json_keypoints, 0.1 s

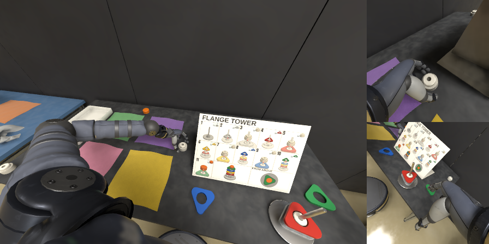R 350 -475 223, -12 12 -99, 71 70 -1, 96, tips 16 -12 123, 24 106 124, 7 106 125, -10 41 66, -22 39 59. L 488 262 21, -4 -44 -90, -100 10 0, 67, tips 15 -6 125, 24 -88 125, 6 -88 125, -10 -40 66, -21 -39 60. Base. Head 30 42. Camera 123 42 585, 64 37 -67, 50 -87 0
{"right": {"points": [364.9, -489.4, 341.0, 308.5, -515.7, 223.1, 391.4, -434.5, 222.5], "thumb": [15.5, -12.5, 123.0], "index": [23.5, 105.9, 124.2], "middle": [6.6, 106.4, 125.4], "ring": [-9.7, 40.6, 66.1], "little": [-21.7, 39.4, 59.4]}, "left": {"points": [493.5, 314.1, 128.9, 444.9, 266.1, 21.1, 531.8, 257.7, 21.0], "thumb": [15.3, -5.8, 124.8], "index": [23.6, -88.0, 125.5], "middle": [6.2, -88.1, 125.4], "ring": [-9.7, -40.3, 66.4], "little": [-21.3, -39.0, 60.1]}, "base": [0.0, 0.0, 0.000], "head": [0.524, 0.732]}

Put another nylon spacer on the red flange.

{"right": {"points": [364.9, -489.6, 340.9, 308.5, -515.8, 223.1, 391.4, -434.7, 222.4], "thumb": [15.8, -12.7, 123.2], "index": [23.5, 106.1, 124.5], "middle": [6.7, 106.9, 124.7], "ring": [-9.8, 40.4, 65.9], "little": [-21.5, 39.4, 59.4]}, "left": {"points": [493.5, 314.1, 129.1, 448.6, 265.7, 21.2, 528.2, 258.0, 21.1], "thumb": [15.3, -8.8, 124.8], "index": [23.6, -84.0, 125.5], "middle": [6.2, -83.1, 125.4], "ring": [-10.6, -40.3, 65.9], "little": [-21.1, -39.0, 60.2]}}
